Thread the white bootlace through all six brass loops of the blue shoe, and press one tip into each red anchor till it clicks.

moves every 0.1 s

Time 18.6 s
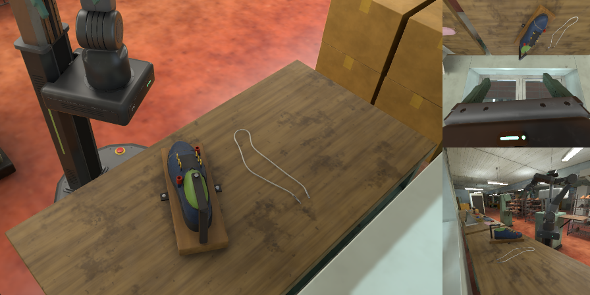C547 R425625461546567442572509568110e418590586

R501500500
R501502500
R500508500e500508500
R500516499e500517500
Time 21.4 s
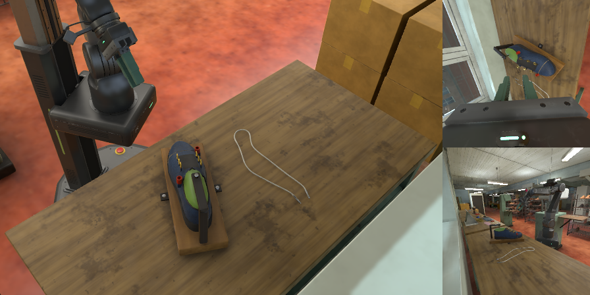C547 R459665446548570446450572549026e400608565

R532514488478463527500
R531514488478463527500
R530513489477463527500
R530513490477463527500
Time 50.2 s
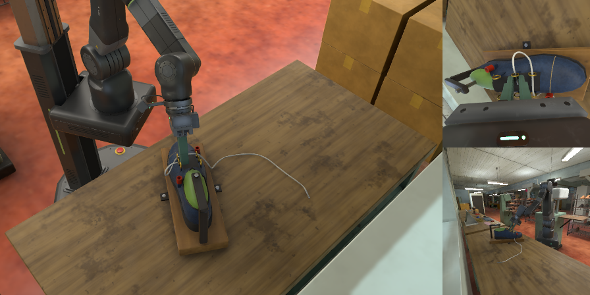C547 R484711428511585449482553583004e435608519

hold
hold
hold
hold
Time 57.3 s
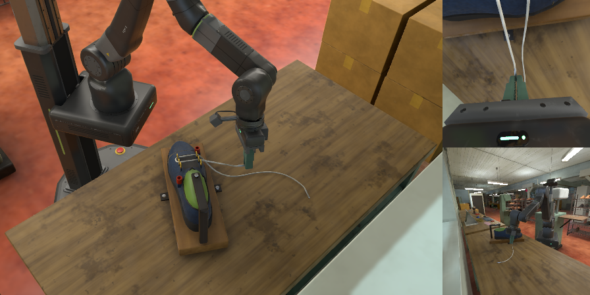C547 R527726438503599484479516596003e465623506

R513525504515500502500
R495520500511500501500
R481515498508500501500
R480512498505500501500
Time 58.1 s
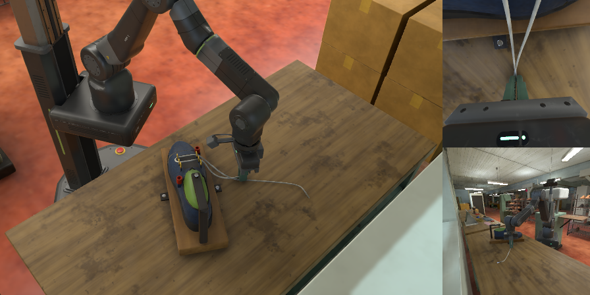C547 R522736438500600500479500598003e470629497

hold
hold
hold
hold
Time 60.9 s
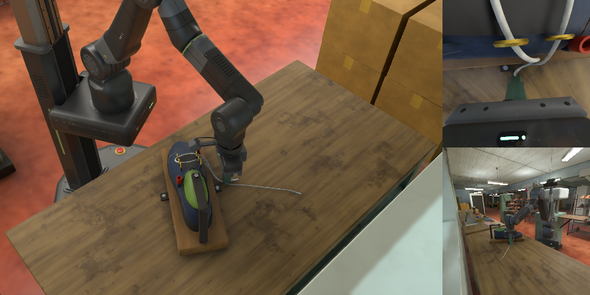C547 R511736435500600501478499598000e464627496

R500500500500500500500
hold
R500500501
hold
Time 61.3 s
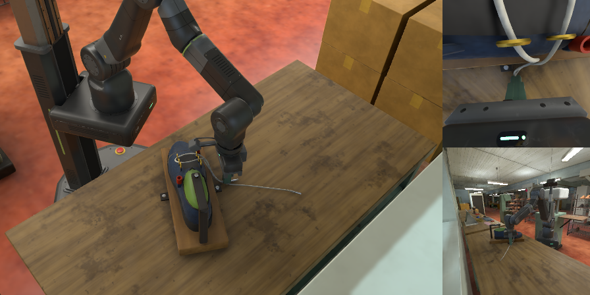C547 R511736434500600501478499598000e464627496

hold
hold
R499499501
hold
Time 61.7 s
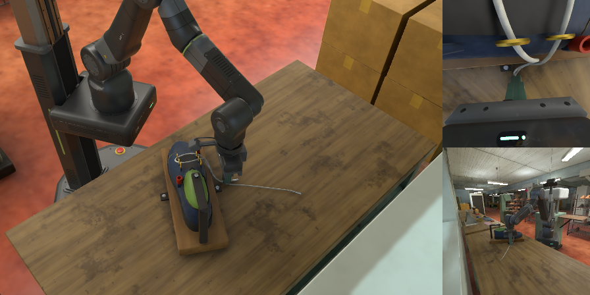C547 R511736434500600501478499598000e464627496

hold
hold
R500499501500500500518
hold
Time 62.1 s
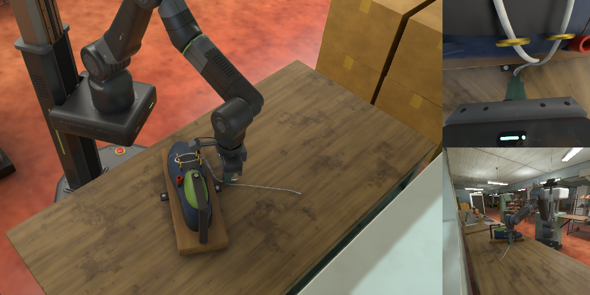C547 R511736434500600501478499598000e464627496

hold
hold
hold
hold
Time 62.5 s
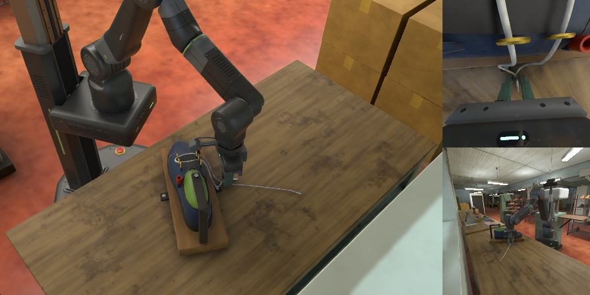C547 R511736434500600501478499598018e464627496

R499499501
R499497501
R499494501
R499491502
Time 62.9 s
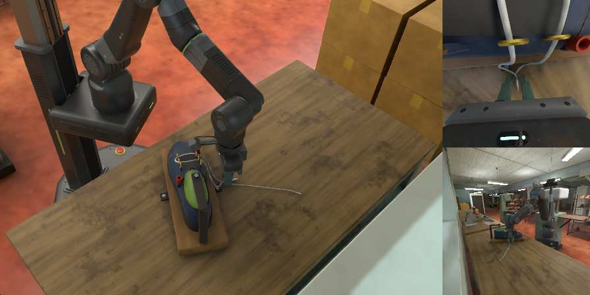C547 R511734434500600501478499598018e464626496

R499490502
R500492501
hold
R499499501
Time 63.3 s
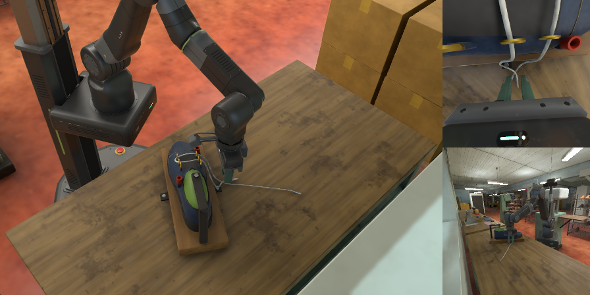C547 R511732434500600501478499598018e463625497

hold
hold
hold
R499506501499498500494
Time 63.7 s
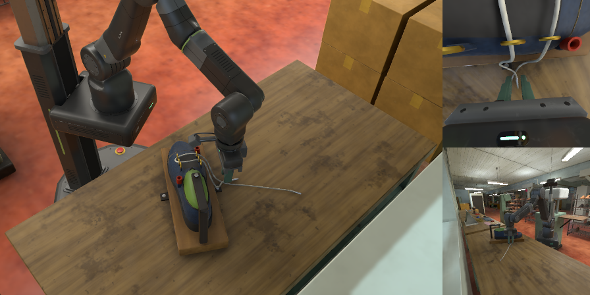C547 R511732434500600501478499597018e463625497

R499511501499497501500
R499511501
R499508501
R499504501
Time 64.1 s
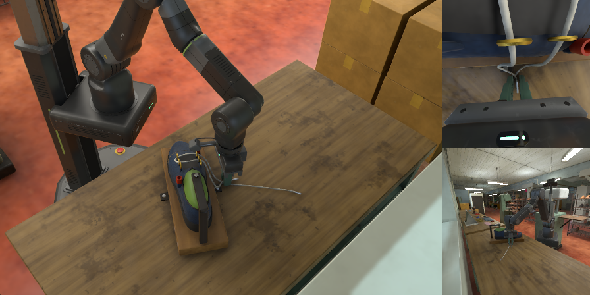C547 R511736434499600500475500597012e465627496

hold
R499502501500500500488
hold
R499504501500500500500
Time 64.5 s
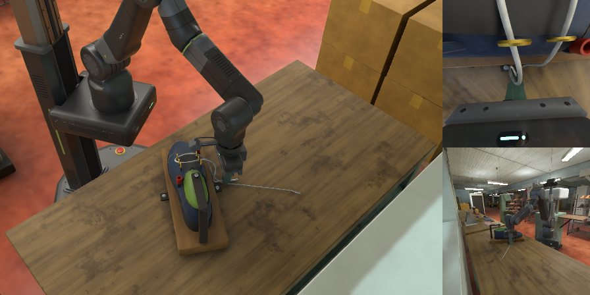C547 R511736434500600500475500597000e464626496

R499504501
hold
hold
hold
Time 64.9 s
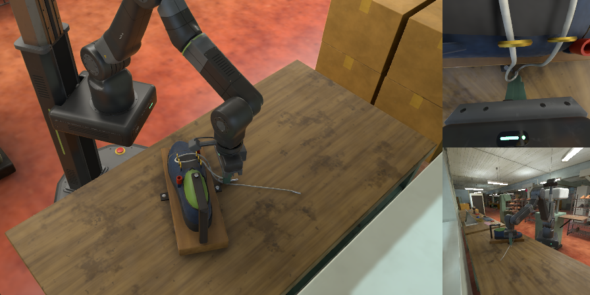C547 R511736434500600499475501597000e464626496

hold
hold
hold
hold
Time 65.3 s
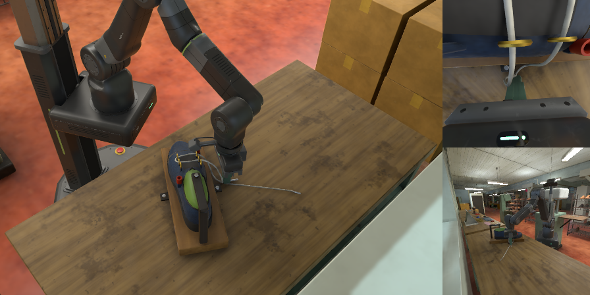C547 R511736434500600499475501597000e464626496

hold
hold
hold
hold
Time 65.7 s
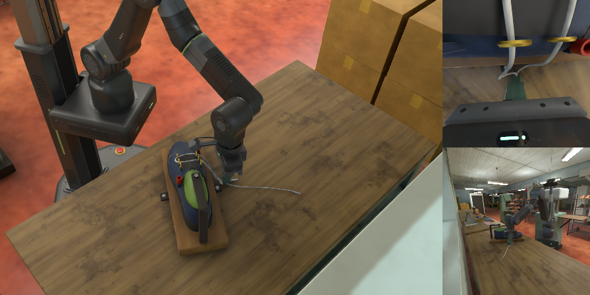C547 R511736434500600499475501597000e464626496

hold
hold
hold
hold
hold
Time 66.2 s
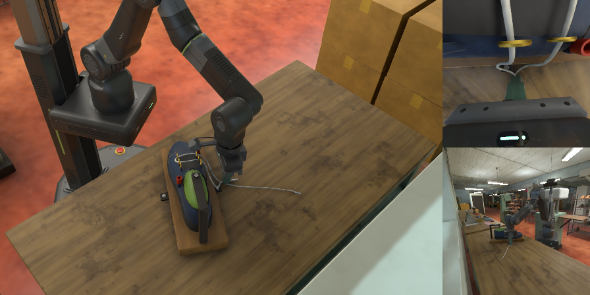C547 R511736434500600499475501597000e464626496

R501497502500500500513
R504492503
R514492504
R523496506
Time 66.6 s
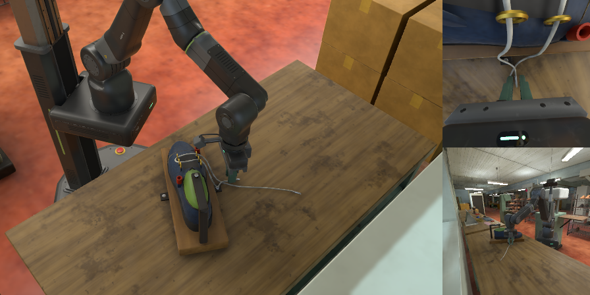C547 R515734435500600499475500597013e465626497

R525501506
R521503506
R512505504500500500500
R503508502
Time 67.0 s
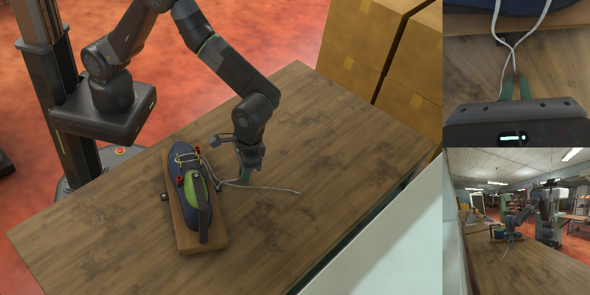C547 R523736438499600500475500597013e470629498

R494505499
R488501498
R485499498
R485499498
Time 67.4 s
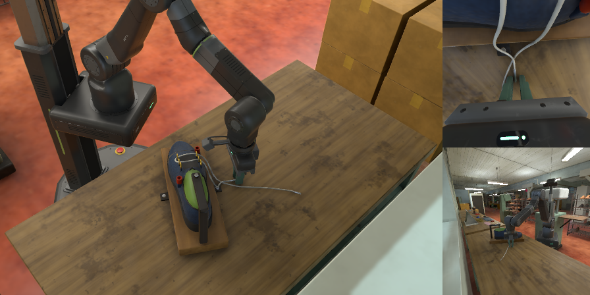C547 R518737436500600500475500597013e469629497

R485500498
R485500497
R485499498
R486499498
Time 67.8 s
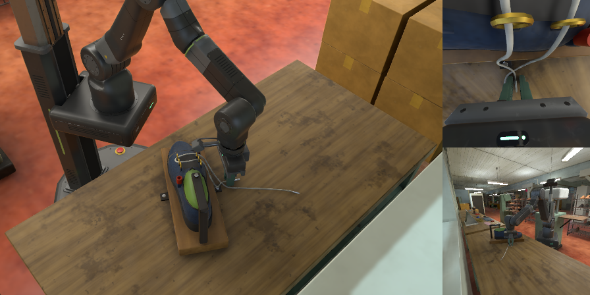C547 R512737435500600500475500597013e466627496

R492499499
hold
hold
R501500501500501500500
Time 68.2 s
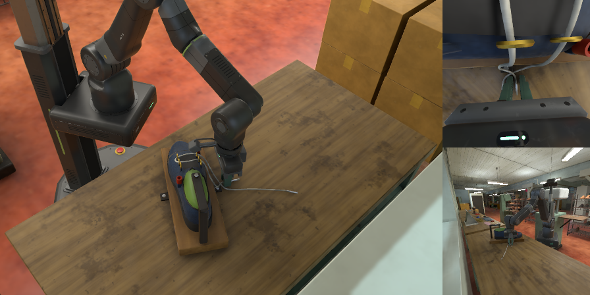C547 R511737434500600500475500597013e465627496

R502500501500502500500
R502500501500502500500
hold
hold
R500500501500500500487
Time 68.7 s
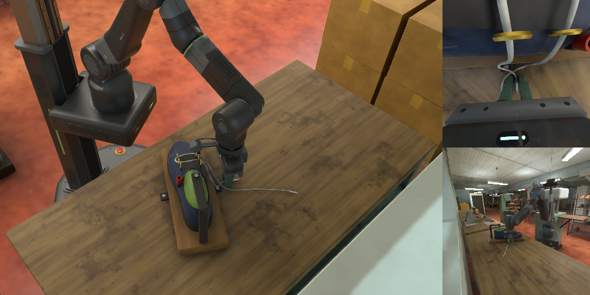C547 R512737434499600500478500597013e465627496

hold
hold
hold
hold
hold
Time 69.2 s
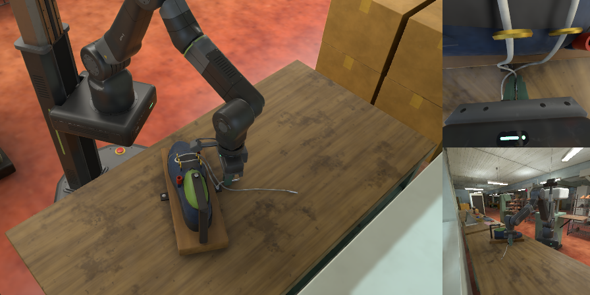C547 R512737434499600500477500597003e465627496

R500500501
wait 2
R500492501498494500500
R500484501497486500500
R499480501495474501500
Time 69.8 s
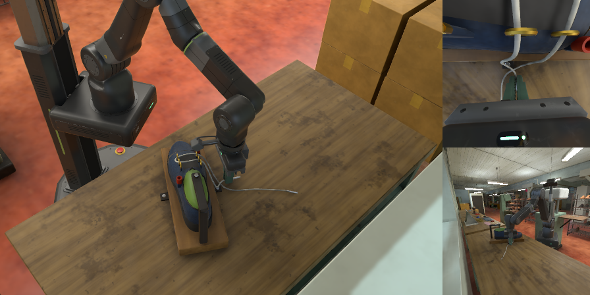C547 R512734434499600497468502595003e464626498

R498480500493463503500
R499481500492458505500
R499482500491458506500
R498484499492458507500
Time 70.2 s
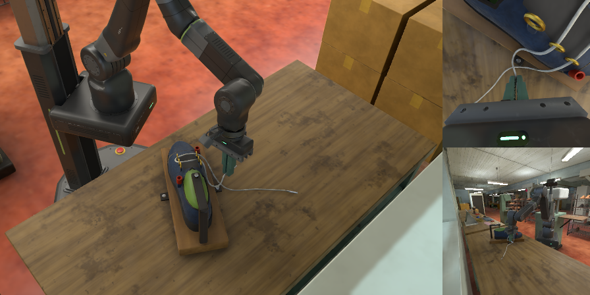C547 R512726434498599485420508559003e461621503

R498484498492458507500
R498486498492458509500
R497485497492458510500
R497486497492458511500
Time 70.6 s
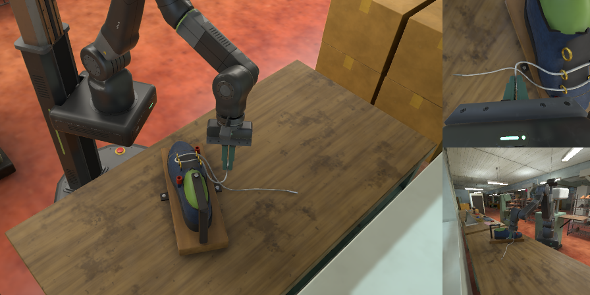C547 R511720432500596472400499499003e457618508

R497486497492459512500
R497486497492459513500
R497486497491459514500
R497486497491460515500
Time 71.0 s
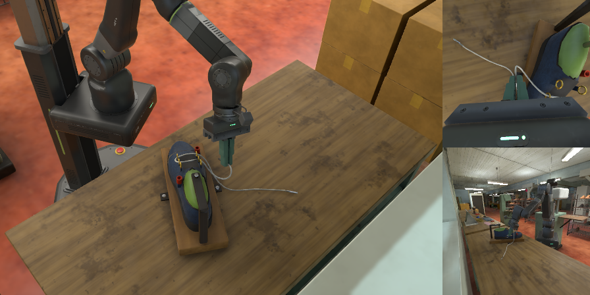C547 R510714431503592461422478442003e453615512

R497485496491460516500
R497484496491461517500
R496484496491461518500
R496483495490462518500
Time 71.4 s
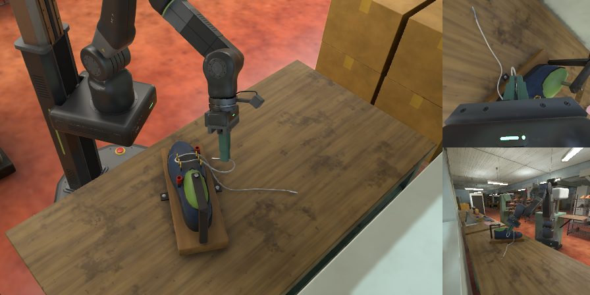C547 R509707429508587451475454415003e448613515

R494484495491465517500
R491492496493476512500
R489501497496488507500
R492502498498495503500
